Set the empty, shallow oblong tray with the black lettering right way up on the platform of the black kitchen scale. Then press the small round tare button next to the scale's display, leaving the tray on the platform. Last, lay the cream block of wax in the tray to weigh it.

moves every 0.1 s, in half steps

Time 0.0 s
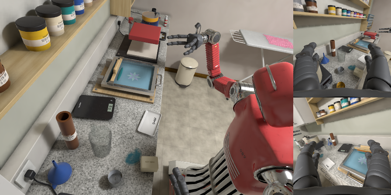C546 R552609458413507451453520586126t518426647i518574647m482574647r482426647e639678482 L516602279446507584584500554126t518574647i518426647m482426647r482574647e584670216

R503498499 L503498499
R498502496t500504500i500496500m500496500r500504500
R490510489t500507500i500493500m500493500r500507500
R478526479t500510500i500490500m500490500r500510500 L500496500
R465542466t500503501i500494502m500494502r500506502
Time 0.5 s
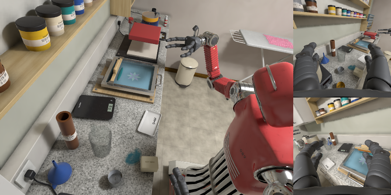C546 R548613455413507451453520586114t518435647i518565647m482565647r482435647e640679481 L516602278446507584584500554126t518574647i518426647m482426647r482574647e584670216

R451556457503496499500t500515503i500477504m500477504r500523504
R446564451508490498500t500498499i500499499m500499499r500501499
R447564452513484494500t500499499i500502498m500502498r500498498
R456552458520476491500t500498499i500503498m500503498r500497498
R459544460524472489500t500517501i500478500m500478500r500522500
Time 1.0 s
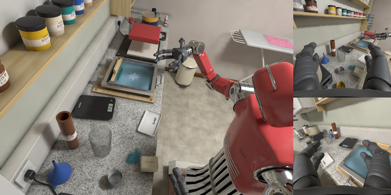C546 R535629442421517441442512580105t518438648i518559648m482559648r482441648e637680480 L516602278446507584584500554126t518574647i518426647m482426647r482574647e584670216

R461542461526472488500t500501499i500502499m500502499r500498499
R461544456526472488500
R463544453526472488500
R466542452525474487500
R471536456524478489500
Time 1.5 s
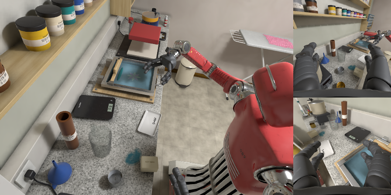C546 R526642430441540430424503565108t518438646i518562647m482561647r482439647e628664488 L515602278446507584584500554126t518574647i518426647m482426647r482574647e584670216

R474534455524480489500
R475536451524482489500e427490492
R477536443525482487500e412512477
R482536432526480486500
R489532424527478487500
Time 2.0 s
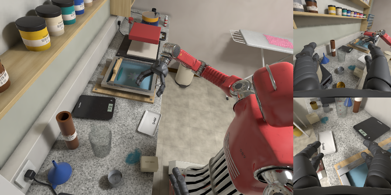C546 R520653415460562433414499550108t518438646i518562647m482562647r482438647e608660486 L515602278446507584584500554126t518574647i518426647m482426647r482574647e584670216

R500524417530480486500
R512516410533482485500
R521514404533482485500
R524516406531484484500
R524524413531486484500
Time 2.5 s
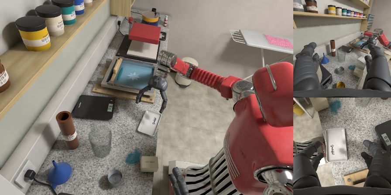C546 R524659391480584449406499535108t518438646i518562647m482562647r482438647e583658473 L515602279446507584584500554126t518574647i518426647m482426647r482574647e584670216

R519530422530488486500
R512532448523492491500
R506528473513496494500
R503516492506498499500
hold
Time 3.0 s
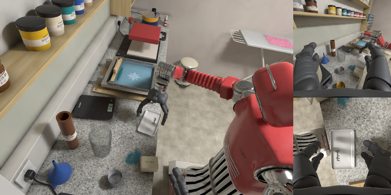C546 R526667382487591461405499530108t518438646i518562647m482562647r482438647e572657463 L515602279446507584584500554126t518574647i518426647m482426647r482574647e584670216

R502498501500500500500
hold
hold
hold
R503496499
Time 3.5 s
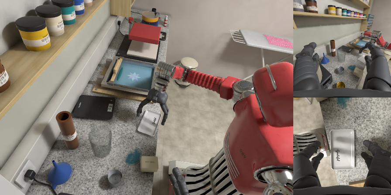C546 R526667382488591461405500530108t518438646i518562647m482562647r482438647e572657463 L515602278446507584584500554126t518574647i518426647m482426647r482574647e584670216

R503494499
hold
hold
hold
R501508498
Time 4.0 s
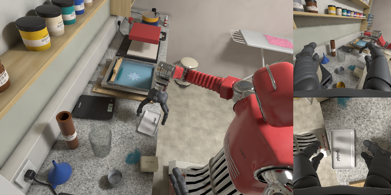C546 R527666382488591461405500530108t518438646i518562647m482562647r482438647e572657463 L515602278446507584584500554126t518574647i518426647m482426647r482574647e584670216

R499520494
R498534492
R498538492
R500530493
R500518496
